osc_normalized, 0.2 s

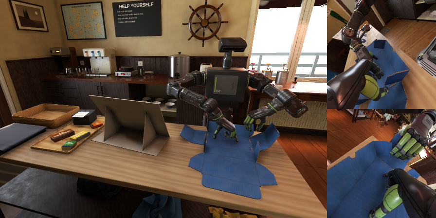R 493 1 12, 1 -1 -100, 4 100 -1, 73, tips 16 -12 122, 16 108 123, 6 44 75, -10 40 66, -21 39 59. L 465 138 83, 0 -3 -100, 4 100 -3, 32, tips 15 -22 124, 20 -71 125, 4 -68 125, -13 -65 122, -28 -70 110. Base. Camera 1386 -121 518, -90 -25 -36, -26 97 -1

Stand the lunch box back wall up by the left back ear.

[0.000, 0.000, 0.000, 0.000, 0.000, 0.000, -0.22, 0.000, 0.000, 0.000, 0.000, 0.000, 0.000, 0.000, 0.000, 0.000, 0.000, 0.000, 0.000, 0.000, 0.000, 0.000, 0.029, 0.000, 0.196, 0.008, -0.011, 0.002, 0.16, 0.000, 0.000, 0.000, 0.000, 0.000, 0.000, 0.000, -0.009, -0.003, 0.003, -0.031, 0.000, 0.000, 0.000, 0.000, 0.000, 0.000, 0.000]
